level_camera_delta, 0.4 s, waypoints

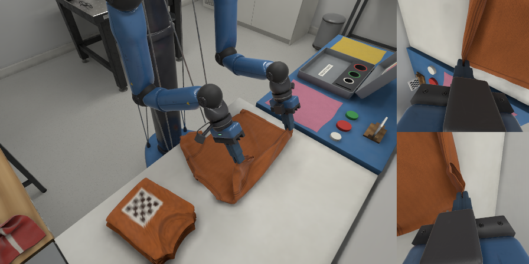R 127 629 444, 43 80 -42, 57 -60 -56, 3. L 352 680 632, 35 87 -35, -62 49 62, 4. Base. Camera 738, 0 75 66, 100 0 0

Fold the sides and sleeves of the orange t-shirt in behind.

R474525526499500499502 L490507509494500494502 B500500500
